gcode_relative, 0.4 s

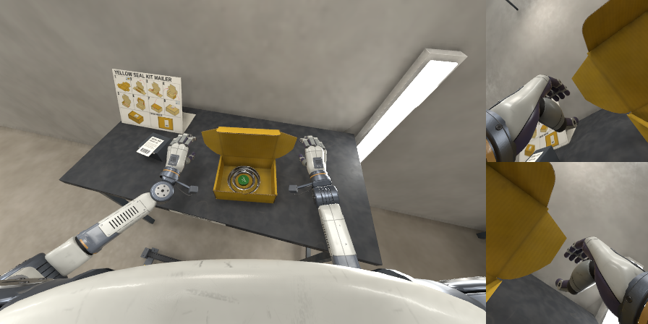R 570 -246 173, 86 5 -51, 51 2 86, 51, tips 15 14 124, 21 80 125, 4 80 125, -12 81 122, -27 83 109. L 574 209 178, 84 -19 -50, -49 11 -87, 52, tips 15 -13 125, 21 -80 125, 4 -80 125, -13 -81 121, -27 -83 109. Base. Head 0 54. Camera 124 0 686, 59 0 -81, 0 -100 0

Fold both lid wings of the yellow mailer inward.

T1 G91 G1 X0.0 Y0.0 Z0.0 A0.0 B0.0 C0.0 S51.8
T2 G91 G1 X27.0 Y-4.5 Z-4.5 A0.0 B-0.1 C0.2 S51.8
